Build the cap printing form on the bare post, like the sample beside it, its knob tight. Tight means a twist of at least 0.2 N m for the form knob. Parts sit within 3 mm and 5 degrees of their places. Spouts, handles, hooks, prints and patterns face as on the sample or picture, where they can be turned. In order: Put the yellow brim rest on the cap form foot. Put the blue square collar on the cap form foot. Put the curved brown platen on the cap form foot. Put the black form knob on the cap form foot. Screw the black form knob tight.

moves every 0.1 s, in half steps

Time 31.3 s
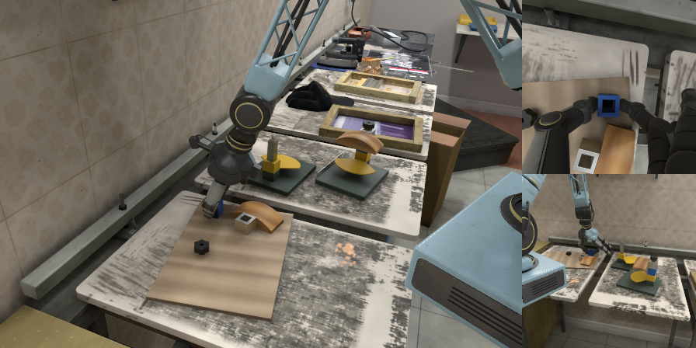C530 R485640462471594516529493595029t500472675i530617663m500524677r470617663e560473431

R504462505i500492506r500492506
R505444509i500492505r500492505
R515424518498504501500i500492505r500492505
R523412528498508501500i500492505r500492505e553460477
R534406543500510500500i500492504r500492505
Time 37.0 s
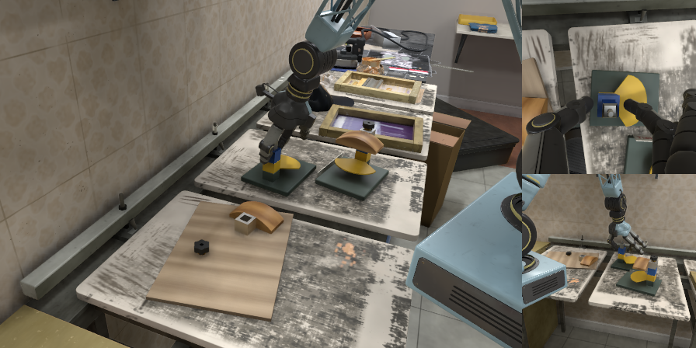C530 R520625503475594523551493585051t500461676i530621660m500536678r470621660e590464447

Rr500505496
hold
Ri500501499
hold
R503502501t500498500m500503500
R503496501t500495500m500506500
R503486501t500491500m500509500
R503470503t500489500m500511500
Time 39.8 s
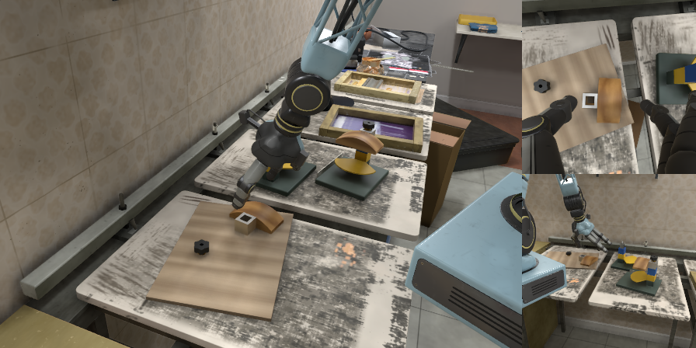C530 R509625455470592525554494584108t500433676i530625657m500565678r470625657e577458410

R499532490
R501520497
R503510503
hold
hold
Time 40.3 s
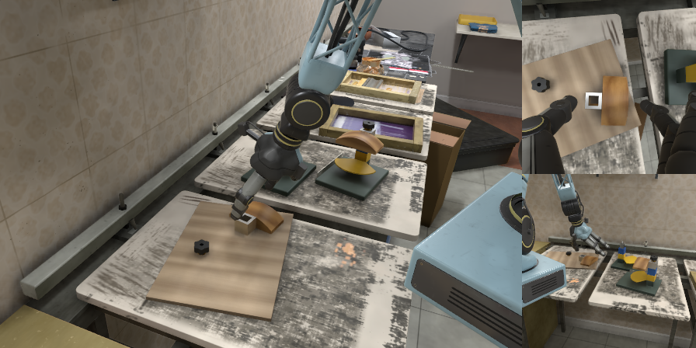C530 R508629454470592526554494584108t500433676i530625657m500565678r470625657e571461407

hold
hold
hold
R499502503
hold
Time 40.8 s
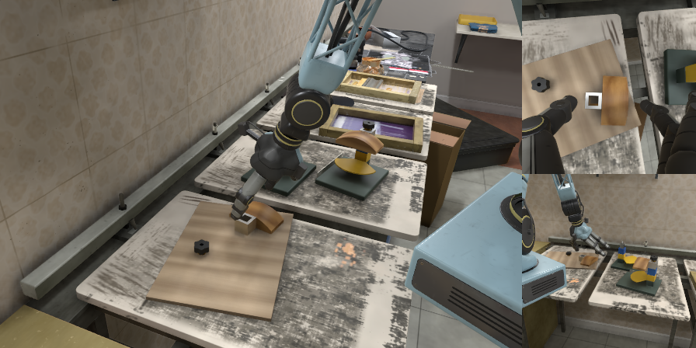C530 R508629454470592526554494584108t500433676i530625657m500565678r470625657e571461407

hold
hold
R501508504t500502500m500499500
R501516504m500498500
R499528504
R499538503500498500500m500498500
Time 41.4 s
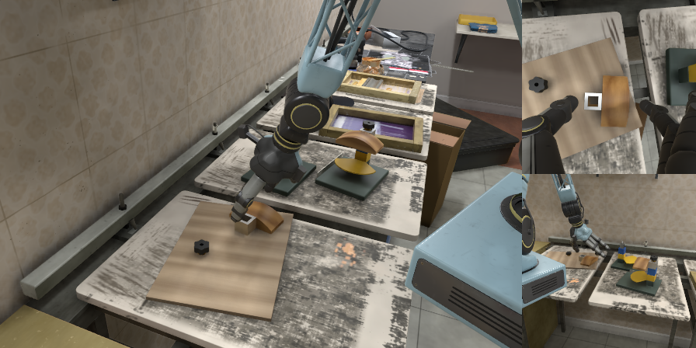C530 R508632454470592526554494584105t500435676i530625657m500564678r470625657e568462407

R499544503e434538464
R501542504m500498500
R501532502t500504500m500495500
R501522504m500495500
Rt500504500m500495500
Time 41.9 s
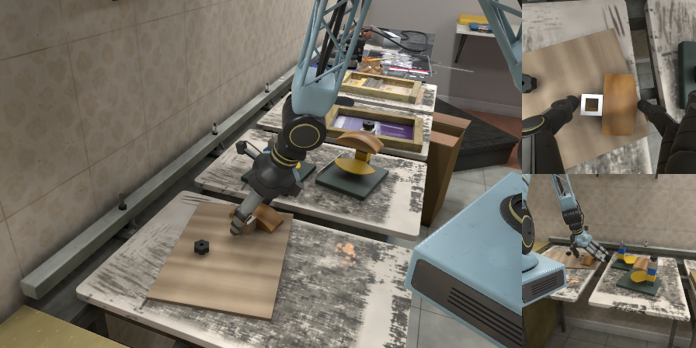C530 R508640454470592526553494584098t500437676i530625657m500559678r470625657e559468407

R504506505t500503500m500495500
Rt500503500m500495500
Rt500503500m500495500
R501502502t500503500m500495500
Rt500504501i500499501m500491500
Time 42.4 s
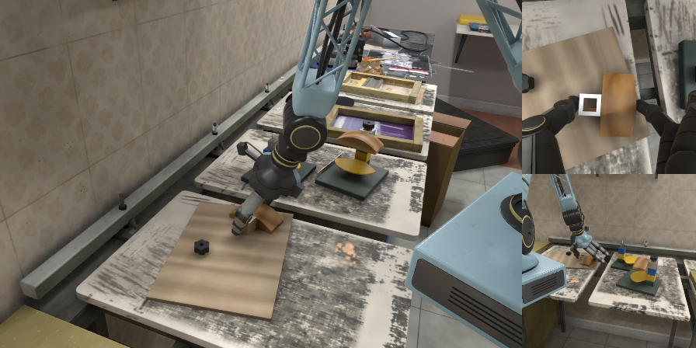C530 R508641454469592526553494584091t500440676i530625657m500554678r470625657e558469407

R501500502t500516500i500495504m500474497r500497503
R501494502t500528497i500493506m500458491r500493506
R501486504t500531496i500492506m500455489r500491507
R502468506t500534495i500492506m500453487r500492506
R503452508i500492506r500492506
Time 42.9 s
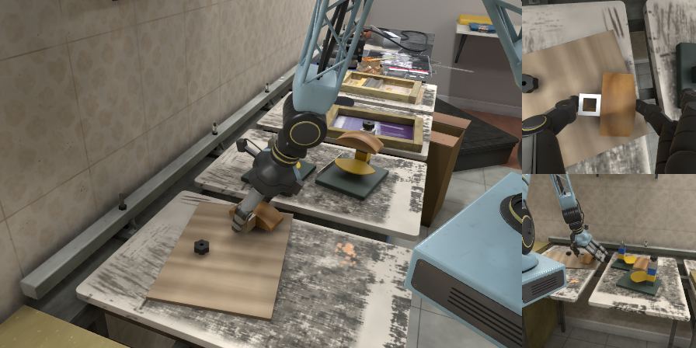C530 R508637454469592526553494584086t500442676i530616664m500551678r470615665e562466407

R505444513497500497500i500492505r500492505
R505446520496500495500i500492505r500492505
R505450526495500493500i500492505r500492505
R505452526494500494500i500492505r500492505
R506454530494500494500i500492505r500492504
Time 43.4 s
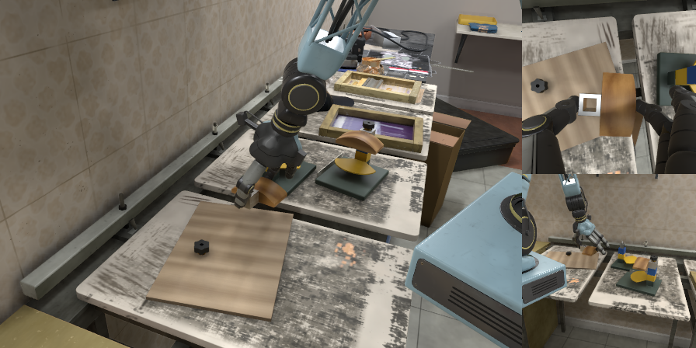C530 R509624458473593523553494585086t500442676i530603672m500552678r470604672e579458415

R508458533494498496500e530490513
R508458535494498496500e520492503
R510456539494498494500r500496502e518492498
R513444559494500494500e520492495
R519436576494498494500e524492496
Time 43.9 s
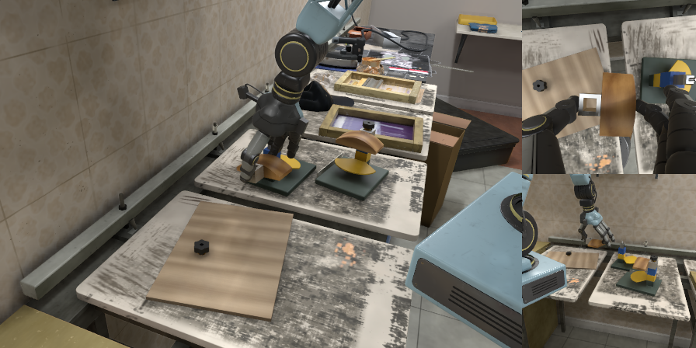C530 R511612467478596518552496585086t500442676i530598675m500552678r470596676e591454420

R523432589e526492501
R526438592
R526442597501498502500
R526450597504498505500
R527462601507498508500
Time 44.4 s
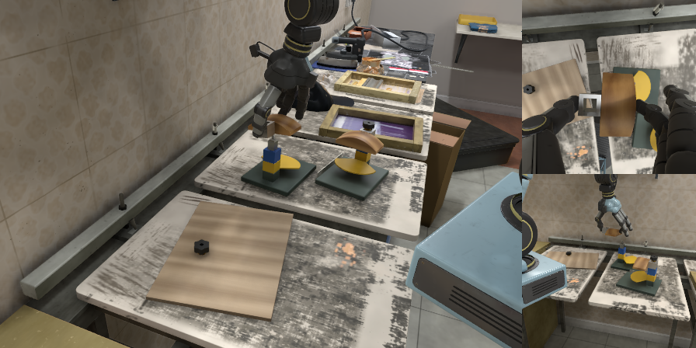C530 R517597488478596517551497586086t500442676i530598675m500552678r470595677e601452424

R527480599508500510500
R526510591508500510500
R522538573508500510500
R514554546
R508552523503500503500
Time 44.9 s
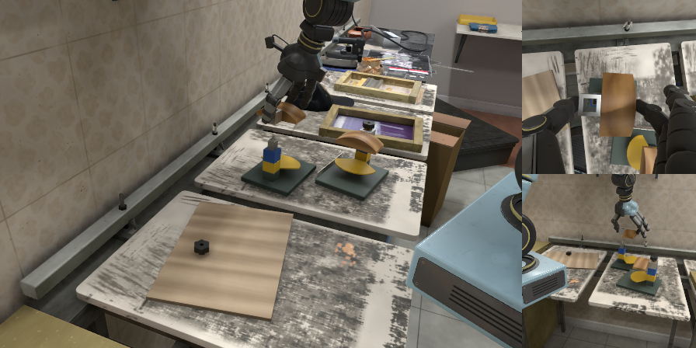C530 R523599510470593522550496586086t500442676i530598675m500552678r470595677e603455435

R505540507
R502526499501500502500
hold
hold
R504502505
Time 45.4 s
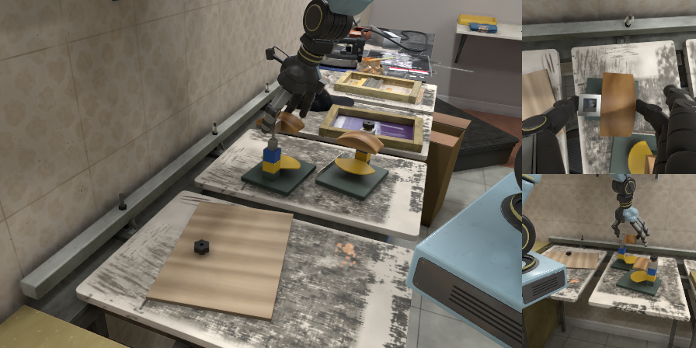C530 R522605511469592523550496586086t500442676i530598675m500552678r470595677e602457439

R506502504500500500500
hold
hold
R504502501
hold
R505502502
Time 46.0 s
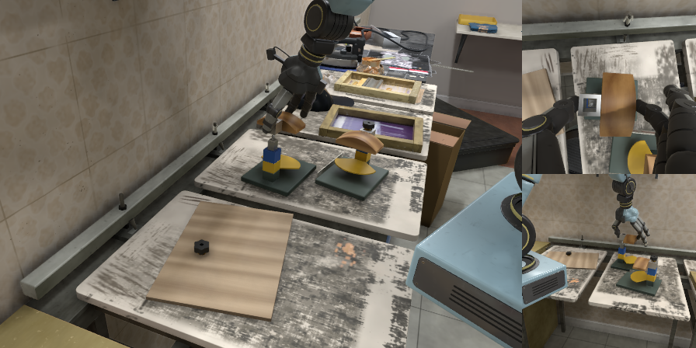C530 R523605511469592523550495586086t500442676i530598675m500552678r470595677e602457439

hold
hold
R504506501
R504510499
R506518498
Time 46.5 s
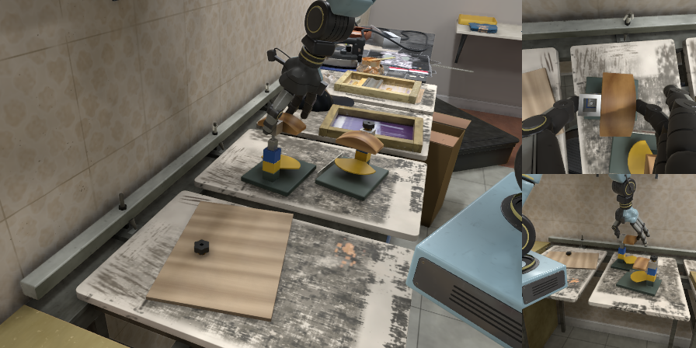C530 R523606510469592523550495586086t500442676i530598675m500552678r470595677e602457440

R508522497502500499500
R506526498
R504526499
R503526503
R503528503
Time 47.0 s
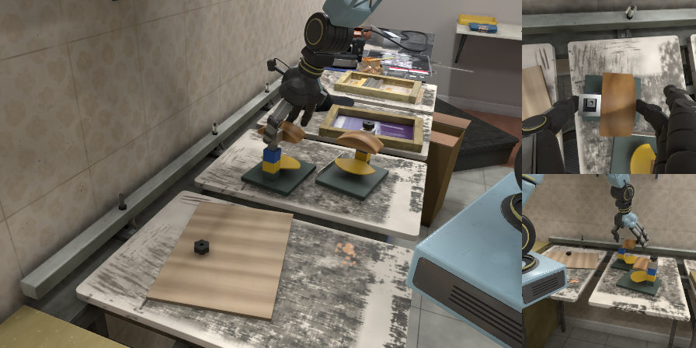C530 R524612510469592524551495586086t500442676i530598675m500552678r470595677e600459443

R503530503
R505530502
R503522503
R503516503t500525498m500464493
R503510503t500508500m500487499
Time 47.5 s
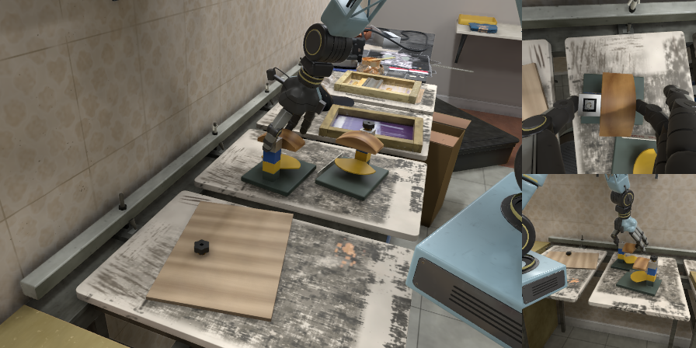C530 R524617510469592524551495586087t500441676i530598675m500552678r470595677e598461447

Rt500499500m500500501
Rm500501500
hold
Rt500500501m500501499
Rt500498501m500502500
Rt500497501m500504500
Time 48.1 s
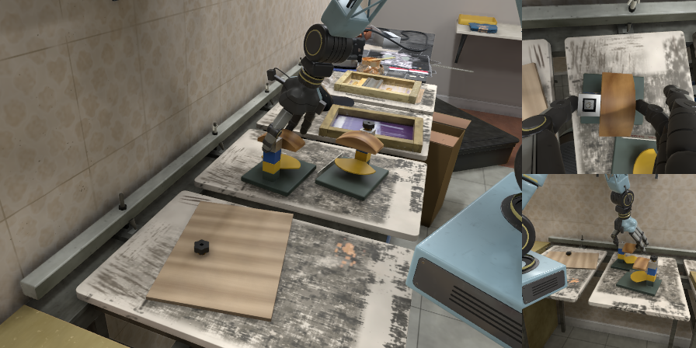C530 R524617510469592524551495586093t500438676i530598675m500554678r470595677e598461447

Rt500497500
Ri500503498r500504498
Rt500495500i500514491m500505500r500516491
Rt500495500i500520487m500507500r500517491
Rt500495499r500516490
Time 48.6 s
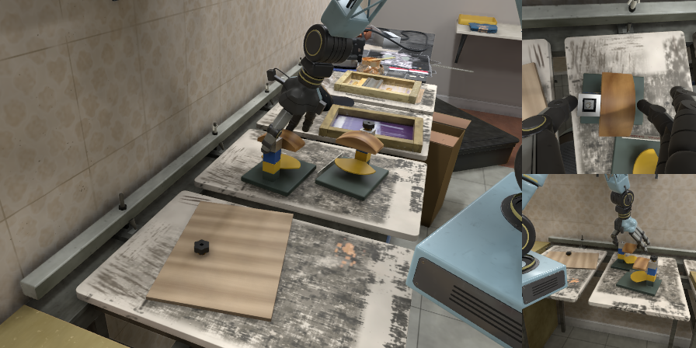C530 R524617510469592524550494586104t500433677i530610668m500561678r470608670e598461447

Ri500513490r500514489
R503496501t500499499i500508493r500511491
R502486499t500498500i500506495m500498500r500509492
R497470492500498500500t500501500m500495500r500505496
R491462480501494497500t500505500m500491500
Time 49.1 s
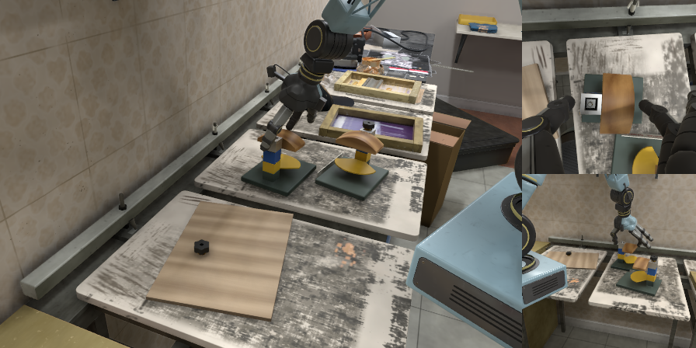C530 R524614509469592524550494586109t500429676i530624657m500562678r470624658e599460444

R482466460502484493500t500509500m500490500
R472478444504472488500t500511500m500489500
R466492434507458485500t500511500m500489500
R464502430510446480500t500509500m500488500
R466508427509440478500t500508500m500488500
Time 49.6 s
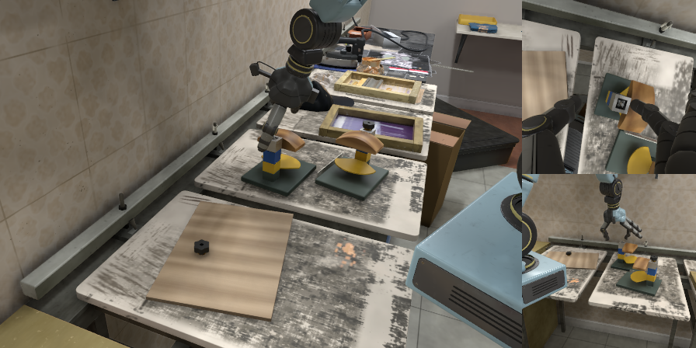C530 R516608494473594521522485596080t500442676i530625657m500545678r470625657e596456433

R464512428507438478500t500508500m500489500
R463516426508438480500t500508500m500495500e462508482
R463518426506438481500t500510500m500497500e459510485
R463520426504438482500t500511500m500498500e454514489
R461520427504438482500t500511500e451516492
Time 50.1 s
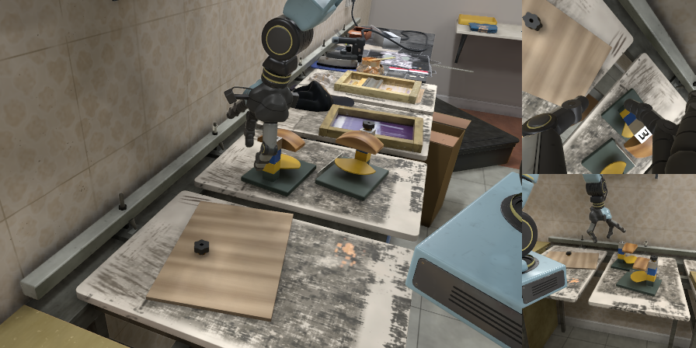C530 R506612475481597515465480591058t500455676i530625657m500536678r470625657e590458431

R461520425502436482500t500506499i500498502m500488498r500498502e450518497
R462520424500436483500t500501500i500500499m500499500r500501500e449520499
R463520426500436483500t500502500m500502500e448524502
R461520427499436485500t500503500i500501499
R463520426497436486500t500503500i500503497
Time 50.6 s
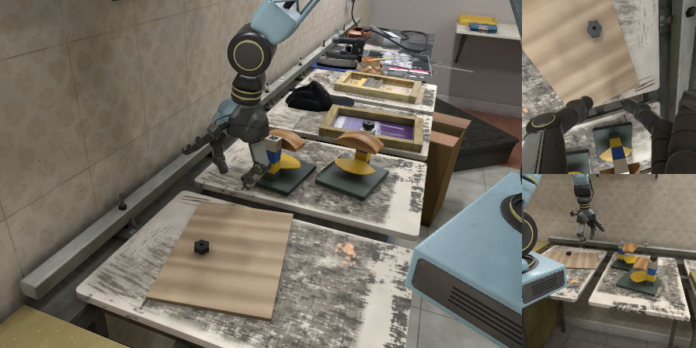C530 R495617455490599508418487556049t500461676i530621661m500534678r470625657e582462433

R462522429497436486500i500503497
R464524430496438489500i500505496
R463524432495440491500i500503497
R467526437495448491500i500504496
R471530442495458493500i500501499
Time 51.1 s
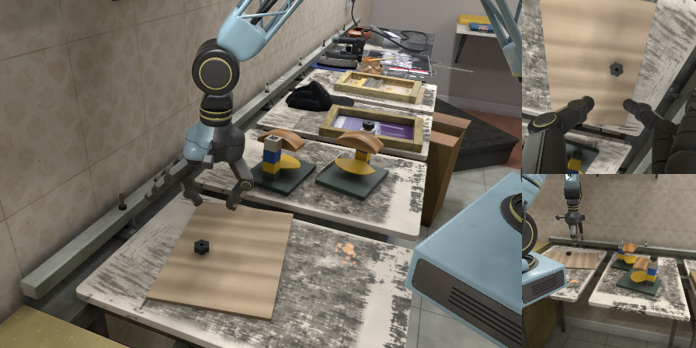C530 R487622438497600502401497510048t500463676i530623658m500534678r470624657e572469437

R476534451497472497500i500501499
R482534460497484499500
R489530476497492499500
R497524491
R500514500
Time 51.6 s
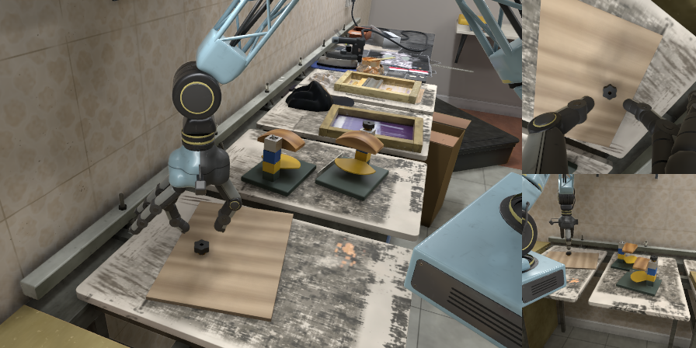C530 R481630427501600500400501490048t500463676i530625657m500534678r470624657e563475439

hold
hold
hold
hold
hold
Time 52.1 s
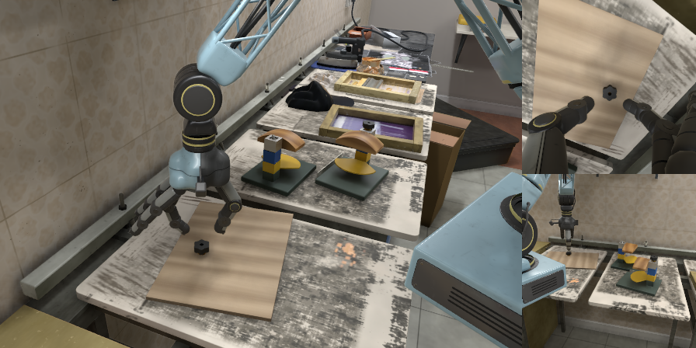C530 R481630427500600500400500491048t500463676i530625657m500534678r470624657e563475439

R500500500
R498500501
hold
hold
hold
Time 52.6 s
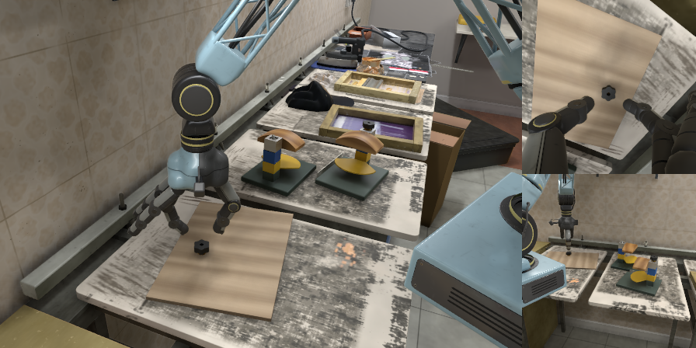C530 R481630427500600500400500491048t500463676i530625657m500534678r470624657e563475438

R503506503m500499500
R503514503t500505499i500498502m500493499r500499501
R501526502t500501500i500501500m500499500r500500499
R501538502t500504499i500500501m500496499
R501544502t500501500i500500499m500502500r500502498
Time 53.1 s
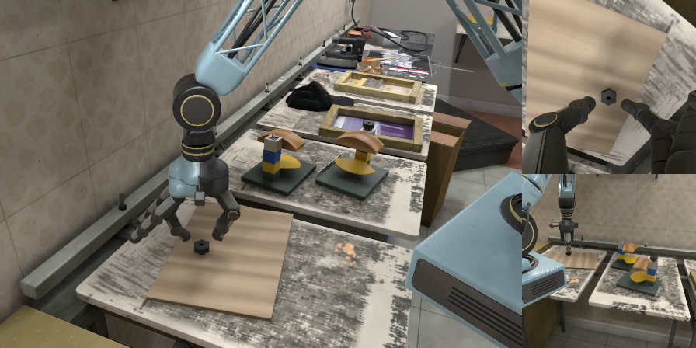C530 R481635427500600500400500491043t500465675i530625657m500531677r470621660e560477439

R503542503m500500501
R503532501t500504501i500501499m500497501r500504496
R503522501
R501510504t500504500m500495500
R501504504t500505500m500495500
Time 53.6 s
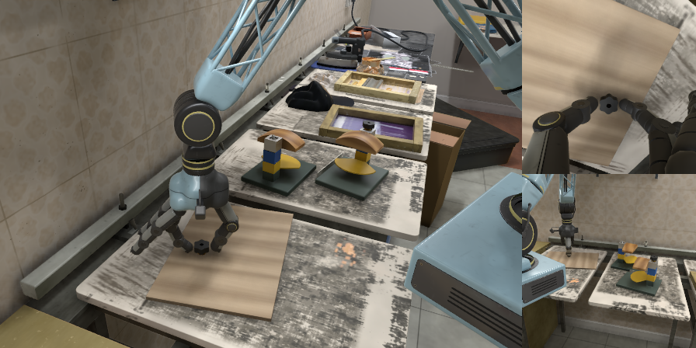C530 R481642427501600500400501491034t500469676i530625657m500527678r470620661e556481440

Rt500505500m500495500
Rt500505500m500495500
Rt500503499i500499501m500494498
Rt500510497i500495505m500483494r500502498
Rt500517494i500493506m500473489r500498502
R501494502t500519493i500493506m500472488r500495504
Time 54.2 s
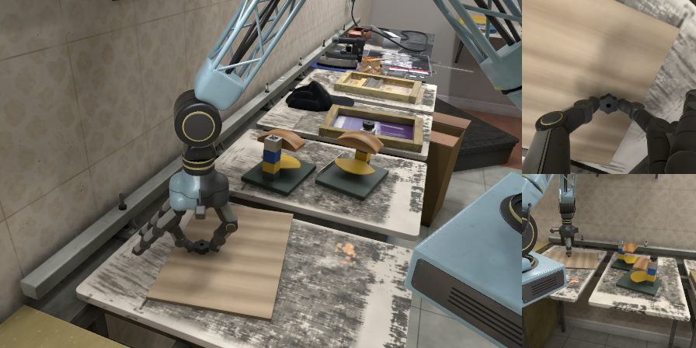C530 R481642427500600500400500491028t500473676i530622659m500524678r470618662e556481440

R503482501500498500500t500520493i500492506m500471488r500494505
R504464505500496500500i500492506r500493505
R505448509500492500500i500492506
R509438518498482501500i500492505r500497502
R514438529498468501500i500492505e526488514
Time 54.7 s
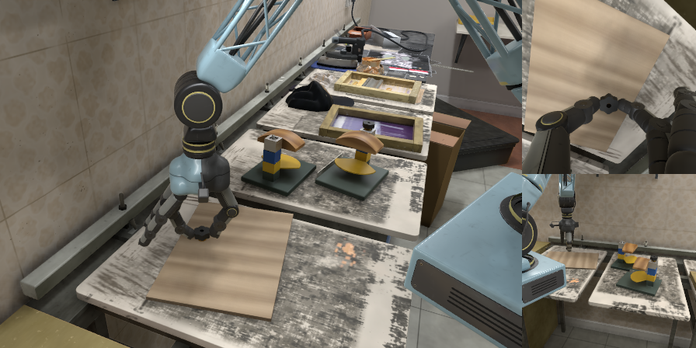C530 R481632428500600500401500484026t500474676i530609669m500523678r470607671e563476440

R522440543500452500500e530492525
R528444554500440500500i500494503r500502499
R532450567500432500500
R536456576499428498500i500496502
R538462582499426498500i500495502
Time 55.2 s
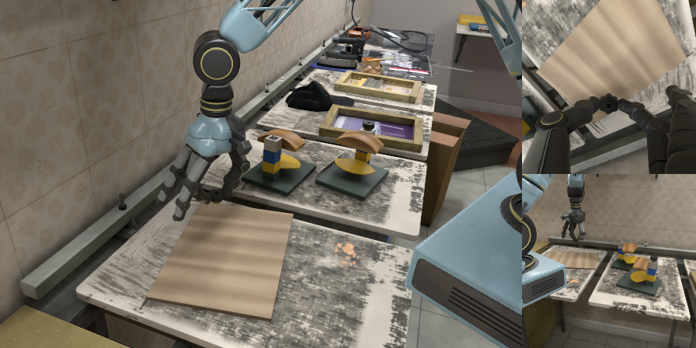C530 R489618443500600500423500436026t500474676i530600674m500523678r470608670e579471450

R539468586500424500500
R542476587500424500500
R542480589500424500500i500498501
R542482589499424498500
R542482589502424499500e538526554
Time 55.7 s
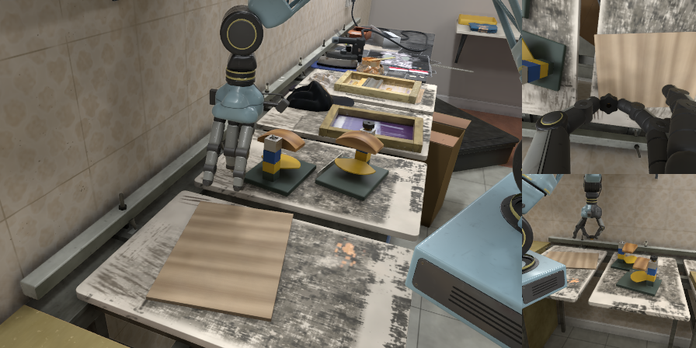C530 R499610464500600500481500402026t500474676i530595676m500523678r470608670e596473464

R542482589502424499500e540526552
R542482587500426500500
R538484582500430500500
R536488576500436500500
R533488569502444499500
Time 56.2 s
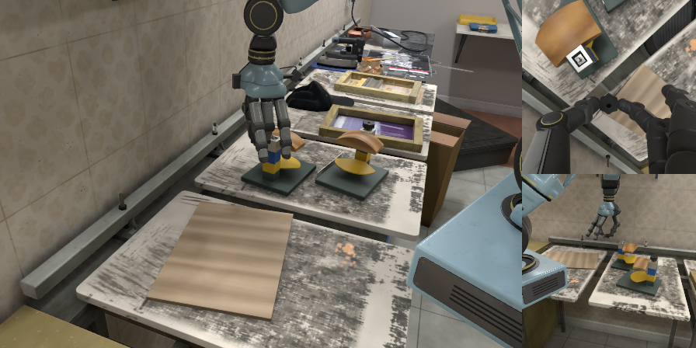C530 R509606486499600500544500410026t500474676i530595676m500523678r470608670e613479478

R531492563502456499500
R527496558500470500500
R525498553500482500500
R518504540
R513506525
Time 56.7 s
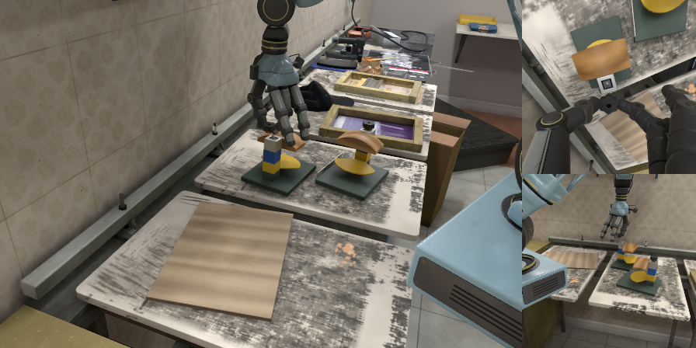C530 R516604500499600500565500424026t500474676i530595676m500523678r470608670e621483483

R504508511
R501504504
hold
hold
hold
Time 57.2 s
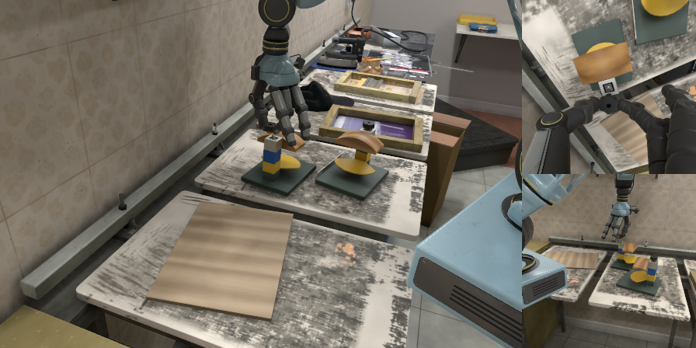C530 R516605501500600501565501424026t500474676i530595676m500523678r470608670e621484483

hold
R503502503
R503504503
hold
hold
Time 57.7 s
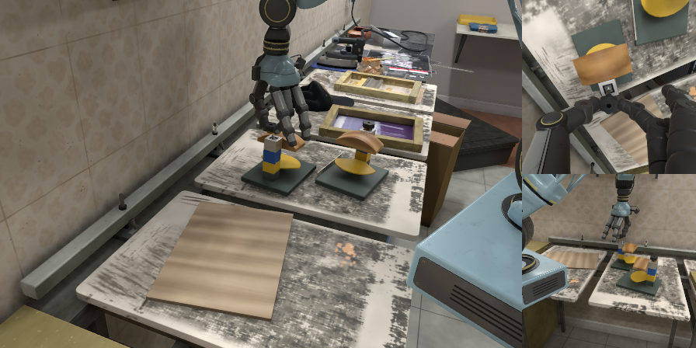C530 R517605501500600501565501424026t500474676i530595676m500523678r470608670e622484484

hold
R504502505
R507504508
R511508513
R514512514
R511514513
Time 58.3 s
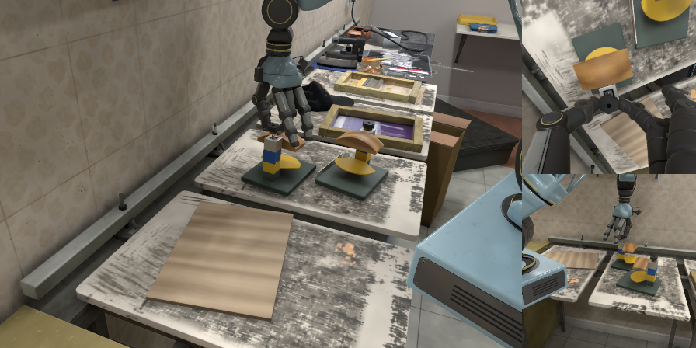C530 R518606503500600501565501424026t500474676i530595676m500523678r470608670e623484484

R507512508
R503512503
R500510500e478506504
R500510500
R501510504
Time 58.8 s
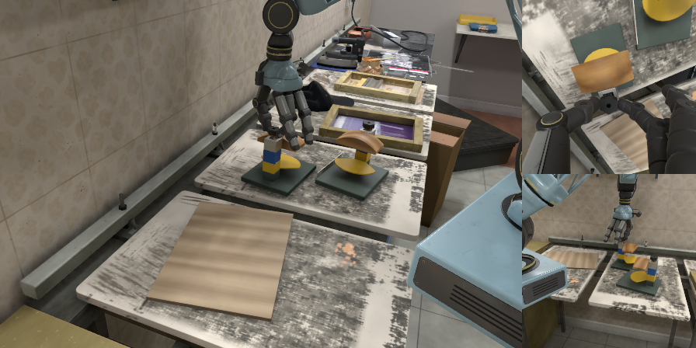C530 R519609503500600500564500424026t500474676i530595676m500524678r470608670e623486486

hold
hold
R503504503500520500500
R501504504500544500500
R501504502500570500500
